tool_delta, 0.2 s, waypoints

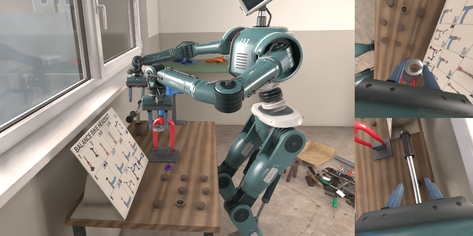R -233 454 1560, -4 89 -46, -100 1 10, 56. L -82 422 1075, 0 100 2, -100 0 5, 45. Base. Camera 662, -1 34 94, 100 2 0

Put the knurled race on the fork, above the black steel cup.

R501501500500500500500 L459502461501500497490 B500500500
